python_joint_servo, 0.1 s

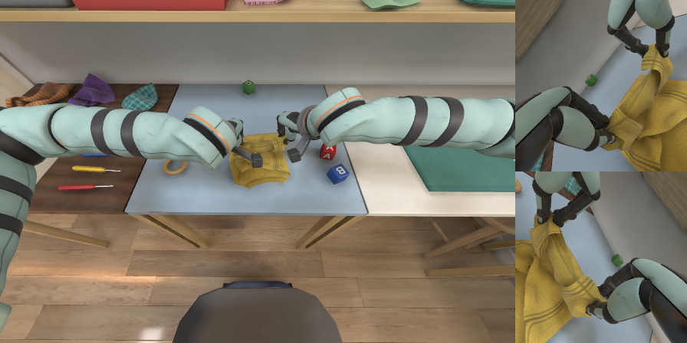R joints 96 62 -73 123 70 -76 83, 551 -71 107, 18 0 -98, 86 49 15, 0, tips 13 31 105, 18 43 106, 5 43 106. L joints 96 52 -71 126 76 -108 123, 527 52 107, 18 0 -98, -98 12 -17, 0, tips 12 -32 105, 19 -42 105, 3 -41 106. Torso joints 122. Base. Head 0 40. Camera 230 0 449, 54 0 -84, 0 -100 0
right.servo_j([1.671, 1.080, -1.266, 2.139, 1.221, -1.324, 1.457])
right.gripper.move(0.000)
right.move_thumb(0.013, 0.031, 0.105)
right.move_index(0.018, 0.043, 0.106)
right.move_middle(0.005, 0.043, 0.106)
left.servo_j([1.675, 0.901, -1.238, 2.202, 1.333, -1.886, 2.149])
left.gripper.move(0.000)
left.move_thumb(0.012, -0.032, 0.105)
left.move_index(0.019, -0.042, 0.105)
left.move_middle(0.003, -0.041, 0.106)
torso.move(0.122)
base.move(0.000, 0.000, 0.000)
head.move(0.000, 0.700)

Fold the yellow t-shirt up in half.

right.servo_j([1.635, 1.083, -1.278, 2.177, 1.175, -1.333, 1.493])
right.move_thumb(0.016, 0.060, 0.090)
right.move_index(0.015, 0.023, 0.096)
right.move_middle(0.004, 0.033, 0.100)
left.servo_j([1.650, 0.883, -1.266, 2.230, 1.303, -1.911, 2.200])
left.move_thumb(0.016, -0.061, 0.091)
left.move_index(0.015, -0.024, 0.096)
left.move_middle(0.004, -0.031, 0.100)
head.move(0.002, 0.699)
